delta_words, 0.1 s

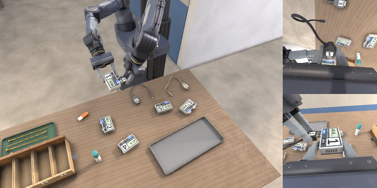R -157 628 596, 45 41 -79, -87 0 -49, 61. L -77 628 585, -43 90 -6, 48 18 -86, 32. Camera 1665, 0 79 61, 100 0 0

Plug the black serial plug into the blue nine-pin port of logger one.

R right 0 ccw 1 close 10 L left 2 near 2 tipaway 0 close 32
